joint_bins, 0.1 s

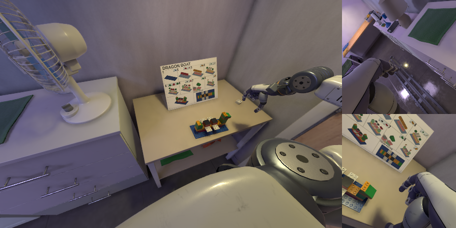R joints 77 130 -82 120 91 -47 8, 287 -582 213, 0 0 -100, 97 -26 0, 48, tips 15 4 123, 15 89 124, 7 44 74, -10 40 66, -21 39 59. L joints -4 143 56 115 124 -115 112, 323 242 522, -5 4 -100, -45 -89 -2, 96, tips 15 12 123, 21 -106 124, 4 -106 125, -13 -107 122, -28 -104 102. Torso joints 631. Base. Head -29 48. Camera 119 -38 601, 58 -33 -74, -49 -87 0

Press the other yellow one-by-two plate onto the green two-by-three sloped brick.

done
